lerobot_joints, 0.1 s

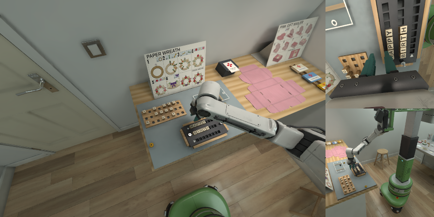R joints 83 52 -115 124 46 -95 -42, 687 -92 100, -1 -1 -100, -100 0 1, 28. Torso joints 587. Base. Head -20 61. Camera 504 172 670, 46 -17 -87, -34 -94 0
{"j1.pos": 82.6, "j2.pos": 51.7, "j3.pos": -114.6, "j4.pos": 123.8, "j5.pos": 45.7, "j6.pos": -94.7, "j7.pos": -41.9, "grip.pos": 30, "t1.pos": 587.1, "forward.pos": 0.0, "left.pos": 0.0, "turn_left.pos": 0.0, "pan.pos": -20.1, "tilt.pos": 60.9}

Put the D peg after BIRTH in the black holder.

{"j1.pos": 71.4, "j2.pos": 49.9, "j3.pos": -107.8, "j4.pos": 117.2, "j5.pos": 46.8, "j6.pos": -95.4, "j7.pos": -39.6, "grip.pos": 30, "t1.pos": 587.2, "forward.pos": 0.0, "left.pos": 0.1, "turn_left.pos": 0.0, "pan.pos": -19.9, "tilt.pos": 60.9}
